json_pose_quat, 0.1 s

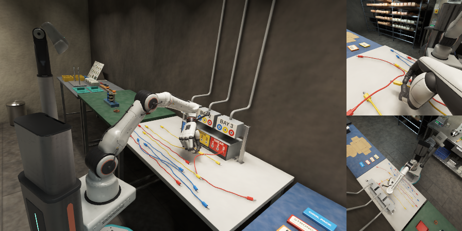R 555 -269 57, -3 -48 -88, -100 3 2, 0, tips 25 58 155, 26 79 157, 9 62 99, -14 58 87, -30 56 79. Base. Camera -457 -654 686, 81 47 -35, 52 -85 9
{"arm": {"position": [0.555, -0.269, 0.057], "rotation": [0.184, 0.677, -0.692, 0.167], "gripper": 0.000, "thumb": [0.025, 0.058, 0.155], "index": [0.026, 0.079, 0.157], "middle": [0.009, 0.062, 0.099], "ring": [-0.014, 0.058, 0.087], "little": [-0.030, 0.056, 0.079]}, "base": [0.000, 0.000, 0.000]}

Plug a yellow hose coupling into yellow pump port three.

{"arm": {"position": [0.548, -0.288, 0.093], "rotation": [0.198, 0.698, -0.664, 0.183], "thumb": [0.025, 0.062, 0.152], "index": [0.027, 0.073, 0.155], "middle": [0.009, 0.062, 0.100], "ring": [-0.014, 0.058, 0.088], "little": [-0.030, 0.056, 0.080]}}
